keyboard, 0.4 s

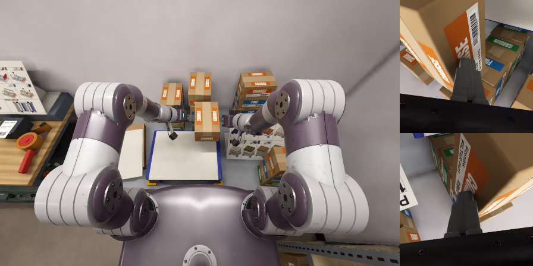R 102 617 462, -44 66 60, -90 -33 -29, 0. L -37 619 463, 62 69 38, -79 53 31, 0. Base. Head 0 58. Camera 942, 0 85 53, 100 0 0

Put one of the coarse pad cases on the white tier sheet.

R> d7 f84 s13 L> d6 f84 s14 l1
